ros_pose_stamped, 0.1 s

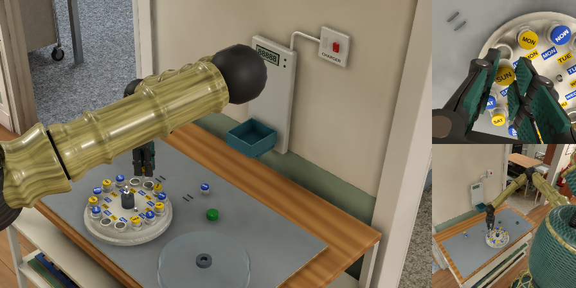R 662 -52 125, -1 -1 -100, -86 -51 1, 21. Base. Camera -396 -1066 1243, 66 48 -58, 60 -80 2
pose: {position: {x: 0.6622, y: -0.0515, z: 0.1247}, orientation: {x: 0.870, y: -0.493, z: -0.002, w: 0.004}}
gripper: {position: 0.0211}
base: {forward: 0.0000, left: 0.0000, turn_left: 0.000}

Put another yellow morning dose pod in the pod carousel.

pose: {position: {x: 0.6577, y: -0.0219, z: 0.1150}, orientation: {x: 0.869, y: -0.495, z: -0.004, w: 0.002}}
gripper: {position: 0.0162}
base: {forward: 0.0002, left: 0.0000, turn_left: 0.000}
